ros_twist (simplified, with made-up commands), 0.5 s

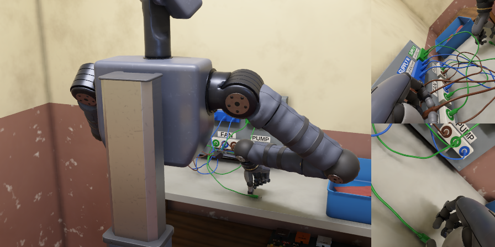R 367 -211 24, 2 -9 -100, 99 -11 2, 9, tips 18 30 107, 18 64 108, 6 44 74, -10 40 66, -21 39 59. L 596 149 200, 15 -34 -93, -1 94 -35, 0, tips 17 -37 105, 19 -56 107, 6 -45 63, -10 -43 56, -22 -42 51. Base. Camera -971 -456 673, 90 34 -28, 35 -94 -2

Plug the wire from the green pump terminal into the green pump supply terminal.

right_twist: {linear: {x: 0.002, y: -0.001, z: -0.054}, angular: {x: 0.00, y: 0.00, z: 0.04}}
right_gripper: {position: 0.009}
right_thumb: {thumb_x: 0.000, thumb_y: 0.000, thumb_z: 0.000}
right_index: {index_x: 0.000, index_y: 0.000, index_z: 0.000}
right_middle: {middle_x: 0.000, middle_y: 0.000, middle_z: 0.000}
right_ring: {ring_x: 0.000, ring_y: 0.000, ring_z: 0.000}
right_little: {little_x: 0.000, little_y: 0.000, little_z: 0.000}
left_twist: {linear: {x: 0.043, y: -0.002, z: 0.000}, angular: {x: -0.02, y: -0.02, z: 0.02}}
left_gripper: {position: 0.000}
left_thumb: {thumb_x: 0.000, thumb_y: 0.002, thumb_z: 0.003}
left_index: {index_x: 0.000, index_y: 0.000, index_z: -0.002}
left_middle: {middle_x: 0.000, middle_y: 0.000, middle_z: 0.000}
left_ring: {ring_x: 0.000, ring_y: 0.000, ring_z: 0.000}
left_little: {little_x: 0.000, little_y: 0.000, little_z: 0.000}
cmd_vel: {linear: {x: 0.000, y: 0.000}, angular: {z: 0.000}}
